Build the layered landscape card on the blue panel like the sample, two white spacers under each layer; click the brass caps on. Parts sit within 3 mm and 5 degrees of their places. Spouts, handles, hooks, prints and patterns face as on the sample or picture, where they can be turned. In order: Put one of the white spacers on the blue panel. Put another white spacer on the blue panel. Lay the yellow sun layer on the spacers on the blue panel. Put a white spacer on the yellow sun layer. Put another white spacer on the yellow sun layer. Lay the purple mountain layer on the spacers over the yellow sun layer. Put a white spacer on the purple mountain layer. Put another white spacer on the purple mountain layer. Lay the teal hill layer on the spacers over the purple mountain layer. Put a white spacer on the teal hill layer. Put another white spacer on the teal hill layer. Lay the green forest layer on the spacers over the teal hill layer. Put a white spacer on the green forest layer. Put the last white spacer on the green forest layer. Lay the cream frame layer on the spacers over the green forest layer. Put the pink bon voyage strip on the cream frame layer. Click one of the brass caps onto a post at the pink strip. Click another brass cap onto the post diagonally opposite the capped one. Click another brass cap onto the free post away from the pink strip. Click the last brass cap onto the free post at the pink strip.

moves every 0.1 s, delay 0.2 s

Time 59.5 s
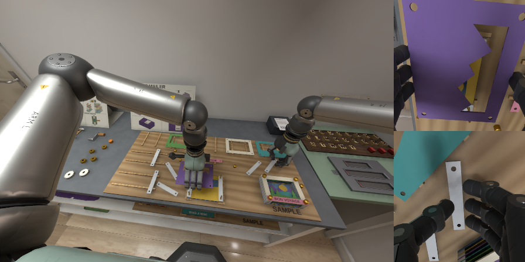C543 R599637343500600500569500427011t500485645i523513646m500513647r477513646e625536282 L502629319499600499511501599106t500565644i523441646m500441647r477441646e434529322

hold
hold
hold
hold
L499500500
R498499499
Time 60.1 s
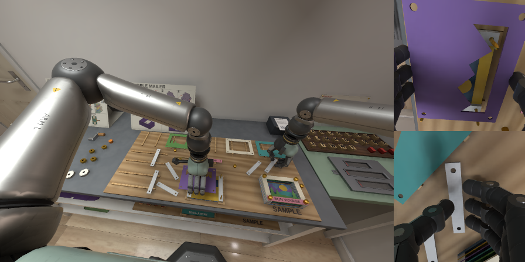C543 R599637343500600500569500427011t500485645i523513646m500513647r477513646e625536282 L503632317500600498511502599106t500565644i523441646m500441647r477441646e435530323

hold
hold
hold
R495502498 L504500496
R492505497 L509501494
R493506497 L512502493
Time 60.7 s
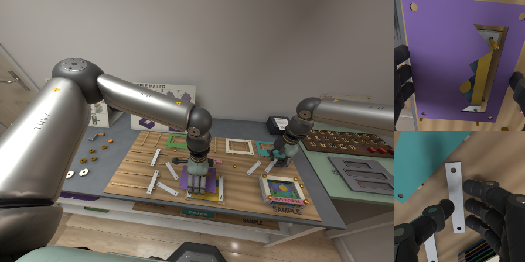C543 R599637343500600500569500427011t500485645i523513646m500513647r477513646e625536282 L503632317500600498511502599106t500565644i523441646m500441647r477441646e435530323

R496506498 L512502493500501499500
R498505499 L511502494
R499503499 L509501495501500499500e510499500
R499502499 L506501496
L502502498
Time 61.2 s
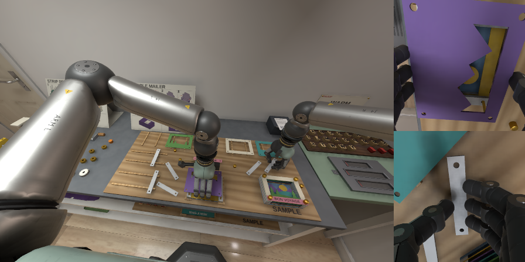C543 R597641343500600500569500427011t500485645i523513646m500513647r477513646e624537283 L509633314500600498512502599106t500565644i523441646m500441647r477441646e441532324

R499500499 L500504499
L499507499
L499510499
L499512499
L499513499
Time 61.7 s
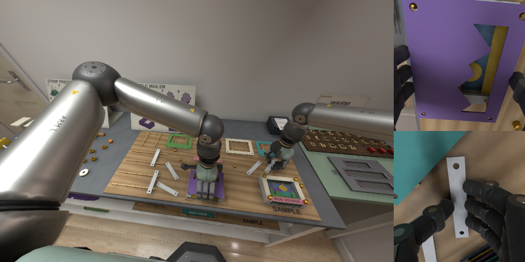C543 R597642343500600500569500427011t500485645i523513646m500513647r477513646e625538283 L511635314501600499512501599106t500565644i523441646m500441647r477441646e444533324

L499512499
L499508499
L499504499
hold
hold
